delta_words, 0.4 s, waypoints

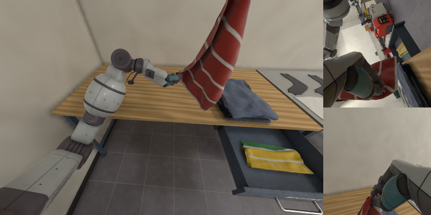R 220 -54 413, -12 83 54, 65 -34 67, 0, tips 19 44 154, 31 61 154, 6 64 156. L 74 268 477, 82 27 51, -52 0 85, 0, tips 21 -51 154, 35 -63 155, 5 -63 155. Base. Head 5 45. Camera 1328, 0 71 71, 100 0 0

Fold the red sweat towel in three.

R right 1 down 7 near 3 tipnear 1 ccw 1 tipleft 1t506534486i497480491m501488494 L left 12 up 2 near 4 tipnear 1 cw 1 tipleft 1t504467486i494520491m501509495 B501500500
